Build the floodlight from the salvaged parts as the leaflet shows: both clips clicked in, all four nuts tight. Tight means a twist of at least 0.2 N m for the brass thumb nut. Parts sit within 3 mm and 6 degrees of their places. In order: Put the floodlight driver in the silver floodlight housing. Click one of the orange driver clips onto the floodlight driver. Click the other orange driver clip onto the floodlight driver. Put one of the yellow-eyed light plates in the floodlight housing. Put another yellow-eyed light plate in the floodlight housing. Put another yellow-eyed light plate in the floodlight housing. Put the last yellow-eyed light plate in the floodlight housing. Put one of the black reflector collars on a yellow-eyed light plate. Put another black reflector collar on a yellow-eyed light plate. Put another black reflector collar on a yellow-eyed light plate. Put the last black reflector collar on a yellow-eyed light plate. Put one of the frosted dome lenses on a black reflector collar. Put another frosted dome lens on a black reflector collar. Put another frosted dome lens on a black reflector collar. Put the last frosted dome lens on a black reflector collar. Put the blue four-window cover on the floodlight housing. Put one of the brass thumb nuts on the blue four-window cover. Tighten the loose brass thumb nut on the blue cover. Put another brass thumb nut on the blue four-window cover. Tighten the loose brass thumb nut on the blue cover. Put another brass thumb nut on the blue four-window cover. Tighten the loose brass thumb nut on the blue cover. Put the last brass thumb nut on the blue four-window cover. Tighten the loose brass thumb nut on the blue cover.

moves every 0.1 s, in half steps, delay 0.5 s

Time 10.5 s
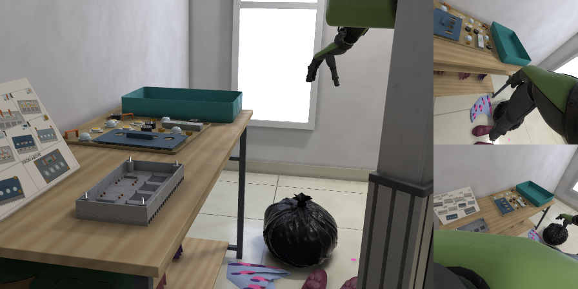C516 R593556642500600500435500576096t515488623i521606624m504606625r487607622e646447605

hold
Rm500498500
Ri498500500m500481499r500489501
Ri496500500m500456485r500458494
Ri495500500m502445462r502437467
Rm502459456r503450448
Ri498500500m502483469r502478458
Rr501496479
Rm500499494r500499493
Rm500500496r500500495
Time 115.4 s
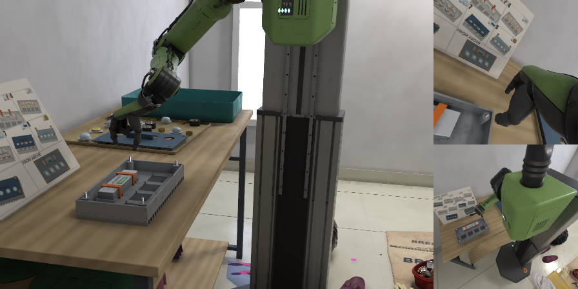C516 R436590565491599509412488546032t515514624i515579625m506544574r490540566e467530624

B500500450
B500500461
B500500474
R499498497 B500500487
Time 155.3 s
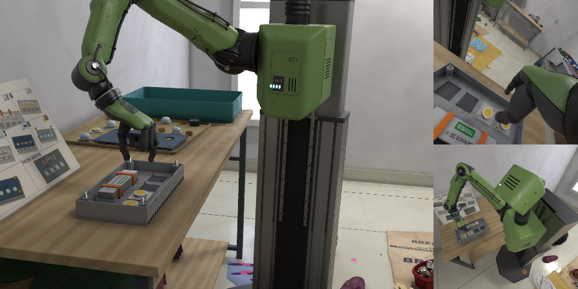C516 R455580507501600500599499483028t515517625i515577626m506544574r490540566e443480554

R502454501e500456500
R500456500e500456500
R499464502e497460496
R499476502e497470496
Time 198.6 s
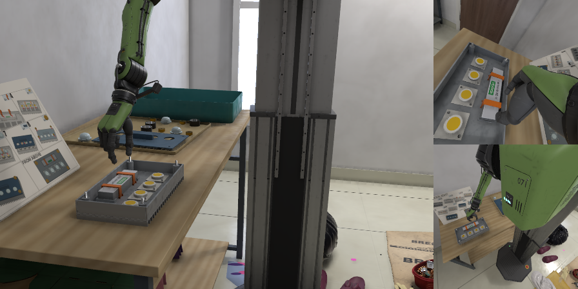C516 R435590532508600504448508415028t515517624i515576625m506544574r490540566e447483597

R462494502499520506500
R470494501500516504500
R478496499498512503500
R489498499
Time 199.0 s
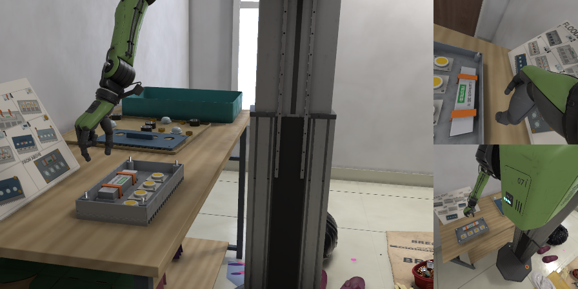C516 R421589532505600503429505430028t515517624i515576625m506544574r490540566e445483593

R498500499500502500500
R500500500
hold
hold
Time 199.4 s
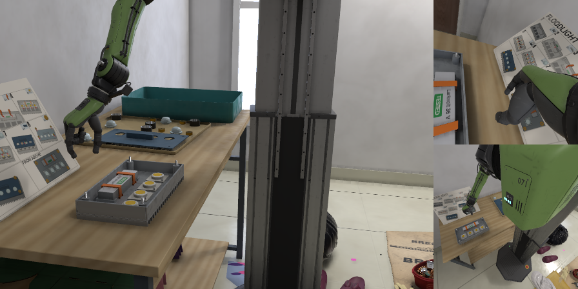C516 R414588532502600502420503440028t515517624i515576625m506544574r490540566e445482592

B500500497
B500500489
B500500480
B500500472
B500500465
R499500502 B500500457
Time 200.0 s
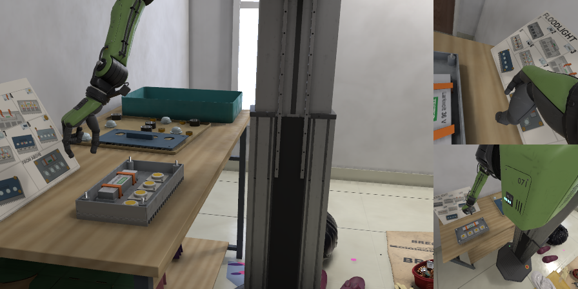C516 R413588532502600501420502440028t515517624i515576625m506544574r490540566e445483592

B500500450
B500500444
R501498503 B500500438
R501498503500502500500 B500500433
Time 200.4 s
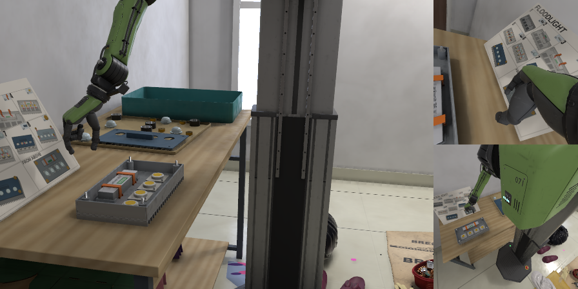C516 R410588544502600501415502447028t515517624i515576625m506544574r490540566e446483601

B500500428
B500500424
B500500421
B500500419
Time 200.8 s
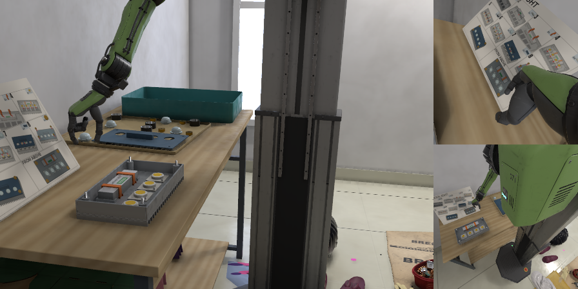C516 R407588569502600501408503461028t515517624i515576625m506544574r490540566e452482619

B500500417
B500500416
B500500416
B500500417
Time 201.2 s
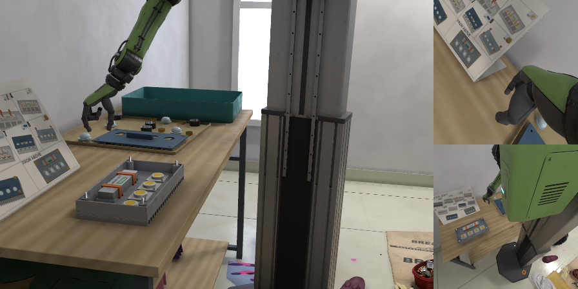C516 R410588603503600500401503484028t515517624i515576625m506544574r490540566e465482642

R500500500 B500500418
B500500420
B500500424
B500500428
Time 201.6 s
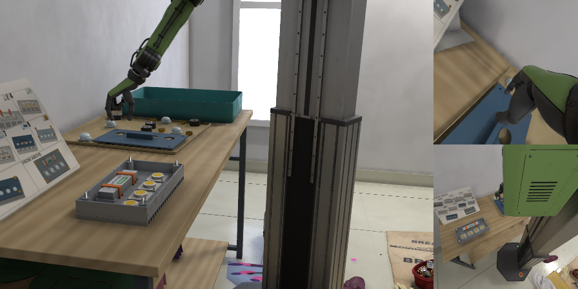C516 R422588639503600500400503509028t515517624i515576625m506544574r490540566e485482663

B500500432
B500500437
R499500497 B500500442
B500500449
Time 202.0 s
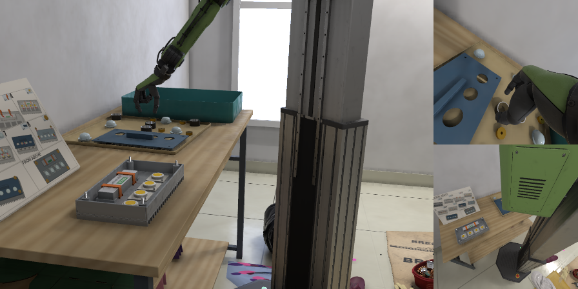C516 R442588670502600499405502532028t515517624i515576625m506544574r490540566e508482678

B500500456
B500500464
B500500471
B500500479
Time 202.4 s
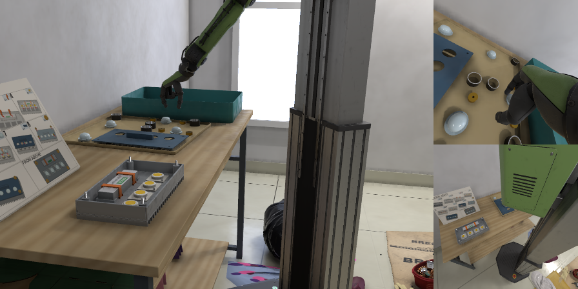C516 R462588690502600499413502550028t515517624i515576625m506544574r490540566e529483685

R498498499 B500500487
R497498496500498500500 B500500495
hold
hold
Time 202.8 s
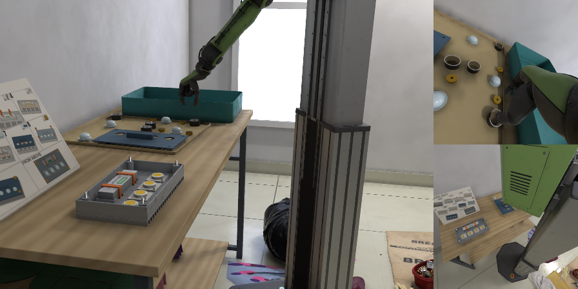C516 R476588700502600498420502559028t515517624i515576625m506544574r490540566e542483688

R500500500
hold
hold
R500520500502500501500t500497500i500503500
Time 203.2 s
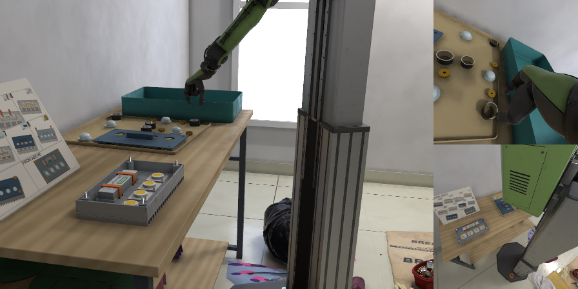C516 R479588702502600498421502561028t515517624i515576625m506544574r490540566e545483688

R501542498
R503552499501500503500
R500552500
R498548499
R498542499
R498532499
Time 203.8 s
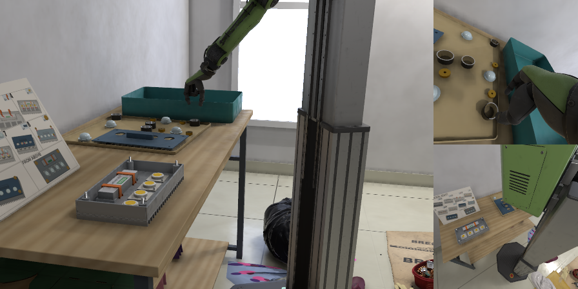C516 R479591702501600499421502561030t515516624i515577625m506544574r490540566e547488685

R500524500
R499518502500500500500
R499512502
R500506500
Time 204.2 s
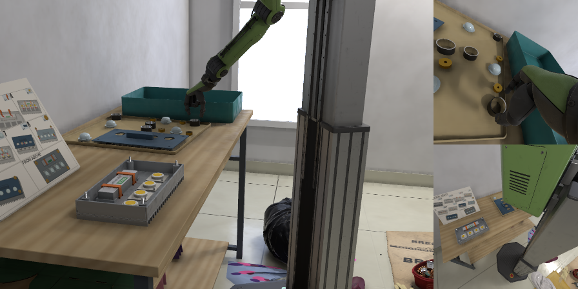C516 R479602702500600499420500561032t515514624i515579625m506544574r490540566e547500677

hold
hold
hold
hold
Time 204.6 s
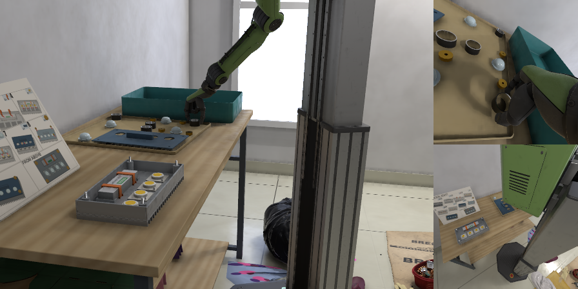C516 R479607702500600499420500561032t515514624i515579625m506544574r490540566e546504674

Rt500505500i500496500
Rt500506500
Ri500496500
Rt500504500i500496500
Rt500499500i500499500
Rt500503500i500497500m500500499r500500499
Rt500508499i500493499m500500497r500500497
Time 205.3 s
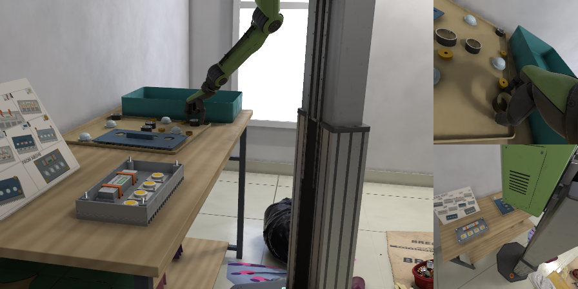C516 R479607702500600499420500561029t515517624i515577625m506544574r490540566e546504674

hold
R500496500t501509499i501492499m500500497r500500497
R500482500i501491499m500500497r500500497
R498464499m500500497
R490452490500498500500m500500497r500500497
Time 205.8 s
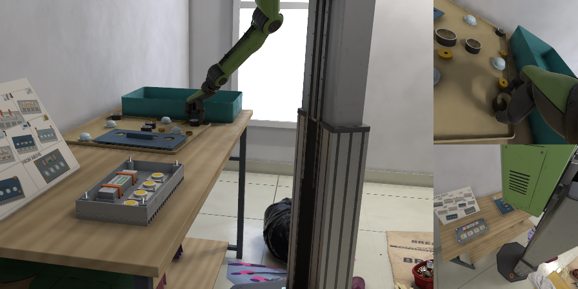C516 R479607702500600499420500561024t515520624i515574625m506544573r490540565e546504674

R480448478500494500500m500500497
R464454457502488501500t500509498m500500497r500501497
R451466436503486502500
R446482424503486504500m500500497r500501498
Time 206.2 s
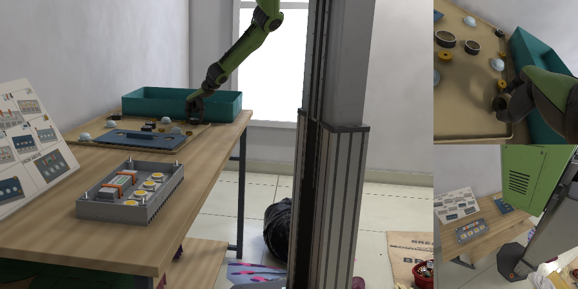C516 R479603702500600500420500561023t515521625i515574625m506544569r490540561e547501677

R449494419501486503500
R452498417501486503500
R452498417502488501500m500501499r500501499
R453498415502488501500
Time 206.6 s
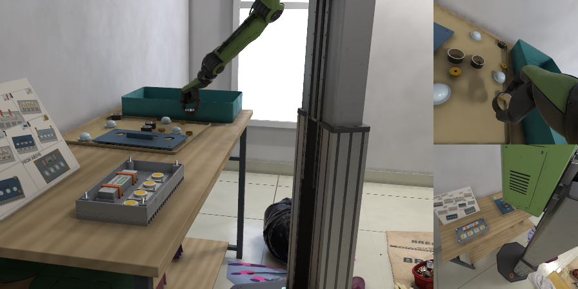C516 R472594694499600501416499555023t515521624i515574625m506544565r490541558e546495681

R453498415500488500500
R456498418500488500500
R459496422500488500500
R463496431500488500500
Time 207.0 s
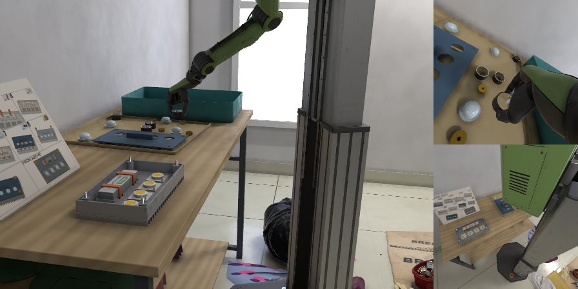C516 R461593676497600502411497546023t515521624i515574625m506544563r490542557e545505673

R468496439499490497500
R474496449499492497500
R479496456498494499500
R483496465498494499500
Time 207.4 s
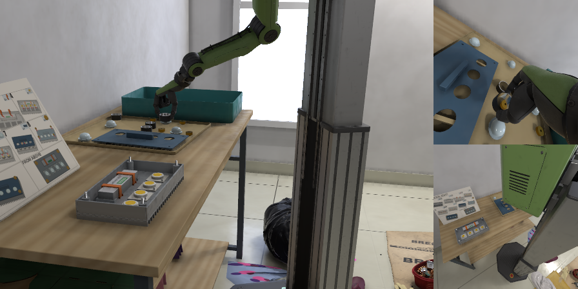C516 R451592658497600502408497538023t515521624i515574625m506545563r490542556e542515662

R485496473
R494498485500498500500
R498500495500498500500
hold
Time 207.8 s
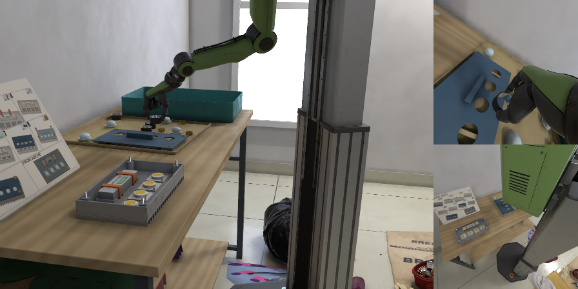C516 R445592647499600502405498532023t515521624i515574625m506545563r490542556e538521654

hold
Rt499508499r500501500
B500500504
B500500511
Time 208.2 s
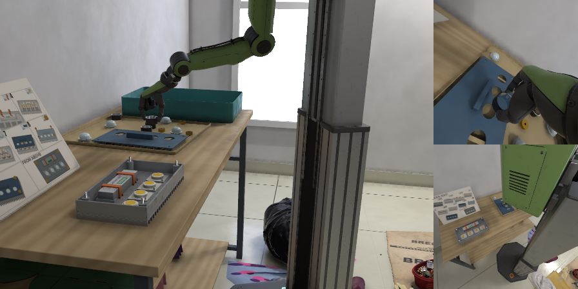C516 R443591643499600502405498530023t515521624i515574625m506545563r490542556e537523651

B500500521
B500500530
R499500497 B500500538
B500500545
B500500552
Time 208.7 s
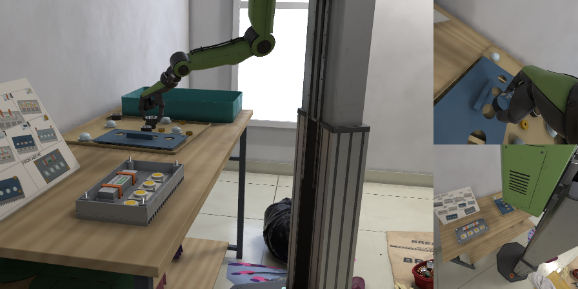C516 R443591643499600502404498529024t514521624i515573625m506545563r490543556e536523651

B500500558
B500500564
R499500497 B500500569
B500500574
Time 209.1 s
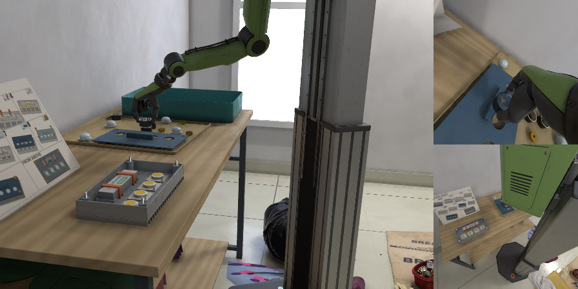C516 R437591631498600502402498520024t514521624i515573625m506545563r490543556e528523648

B500500578
B500500580
Rt501509499 B500500582
B500500583
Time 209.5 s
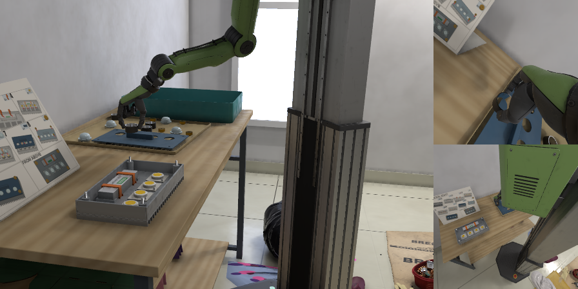C516 R429591608498600501400498502024t514521624i515573625m506545563r490543556e515523641

B500500584
B500500583
B500500581
B500500578
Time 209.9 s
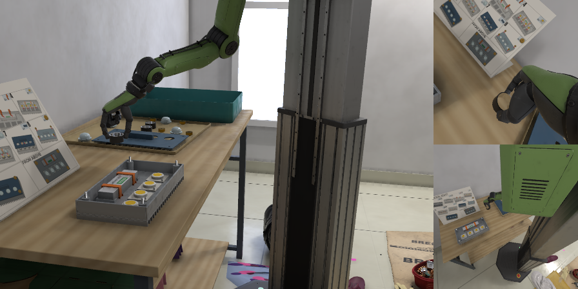C516 R424591577498600501402498479024t514521624i515573625m506545563r490543556e500523628

R500498500 B500500574
B500500570
B500500565
B500500559
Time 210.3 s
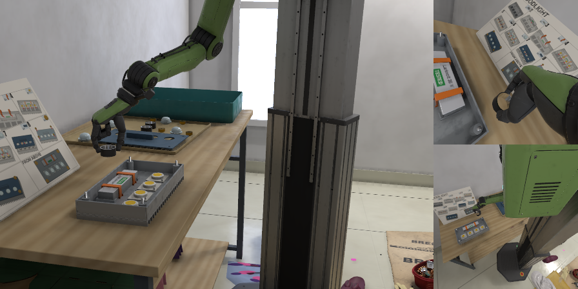C516 R427591543498600501411498455023t514521625i515574625m506545563r490543556e488523612

B500500552
B500500545
B500500538
R499500502 B500500530
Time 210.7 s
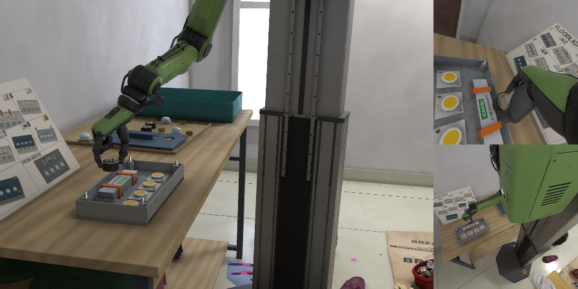C516 R437591515498600500423498437023t514521625i515574625m506545563r490543556e482523596

B500500522
R501500503 B500500513
R501500503
Rt502509498
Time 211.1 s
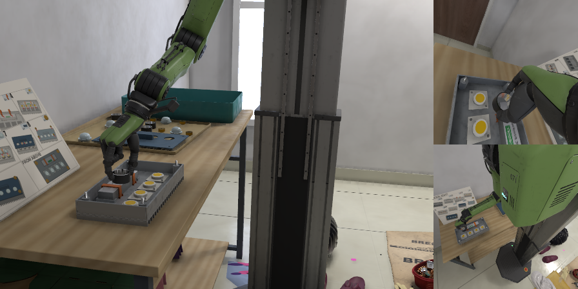C516 R447591498498600500433498426023t514521625i515574625m506545563r490543556e479523585

hold
R500500500
hold
hold
